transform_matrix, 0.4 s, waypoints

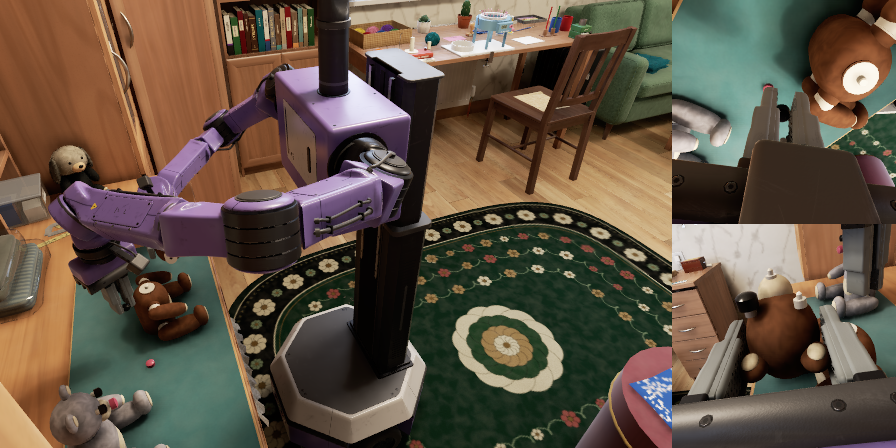R 440 32 153, 0 100 0, 100 0 1, 57. L 539 148 142, 1 -1 -100, -86 -51 0, 13. Base. Camera 398 822 757, -31 -73 -61, -92 40 0
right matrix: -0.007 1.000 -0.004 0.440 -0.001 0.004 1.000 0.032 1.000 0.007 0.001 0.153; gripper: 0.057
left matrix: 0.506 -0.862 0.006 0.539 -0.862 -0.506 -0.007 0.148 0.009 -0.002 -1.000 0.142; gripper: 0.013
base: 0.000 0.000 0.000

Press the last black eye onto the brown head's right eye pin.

right matrix: -0.007 1.000 -0.003 0.440 -0.001 0.003 1.000 0.032 1.000 0.007 0.001 0.153; gripper: 0.048
left matrix: 0.138 -0.990 -0.001 0.483 -0.990 -0.138 -0.002 0.054 0.002 0.001 -1.000 0.226; gripper: 0.000
